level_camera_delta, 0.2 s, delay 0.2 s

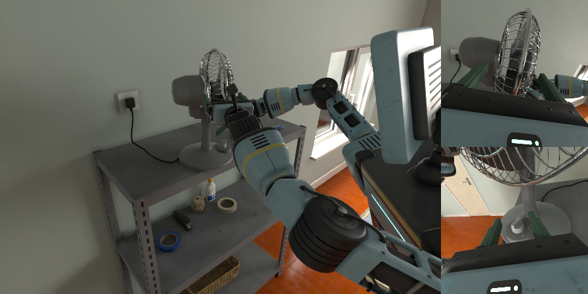R 24 415 926, -55 22 -81, -83 -1 56, 56. L 11 233 802, -26 -14 95, 96 1 27, 105. Camera 995, 0 45 89, 100 -1 0

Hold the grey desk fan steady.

R503513521508472494500 L501499500500500500490
